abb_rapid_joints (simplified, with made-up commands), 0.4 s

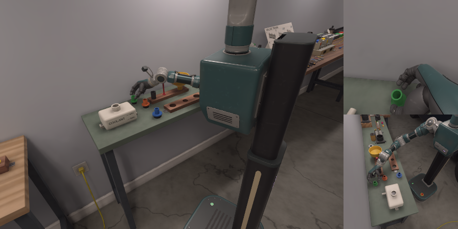R joints 38 35 -38 91 35 -48 75, 684 -108 872, 29 65 -70, 91 -41 0, 41, tips 15 19 124, 24 74 125, 6 74 125, -10 41 66, -21 39 60. Torso joints 659. Base. Camera -144 574 1389, 53 -66 -54, -80 -59 -6
MoveAbsJ [38.1,35.0,-37.9,90.6,35.3,-48.0,75.1], v10, fine, tool0;
g_MoveTo 40.6;
Set_thumb [15.2,18.7,124.1];
Set_index [23.6,74.4,125.2];
Set_middle [6.0,74.2,125.3];
Set_ring [-9.7,40.6,66.2];
Set_little [-21.5,39.0,59.9];
Set_torso [658.7];
Set_base [0.0,0.0,0.0];

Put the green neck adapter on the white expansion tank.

MoveAbsJ [37.6,34.3,-38.1,89.6,34.5,-47.1,75.0], v30, fine, tool0;
g_MoveTo 27.2;
Set_thumb [15.4,25.4,124.1];
Set_index [23.6,67.8,125.2];
Set_middle [6.0,65.7,125.4];
Set_ring [-9.7,40.8,66.3];
Set_little [-20.5,39.0,60.0];
Set_base [0.0,0.1,0.0];
